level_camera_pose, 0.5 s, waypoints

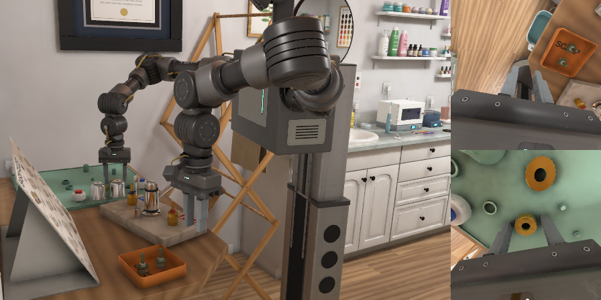R -389 527 1583, 0 100 0, -99 0 -12, 54. L -52 389 897, 0 100 0, -71 0 71, 28. Base. Camera 550, 1 24 97, 100 -3 0
R403632646500600500401500488054 L487597474500600500429500571028 B500500500

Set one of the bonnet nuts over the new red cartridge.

R403630646500600500401500487026
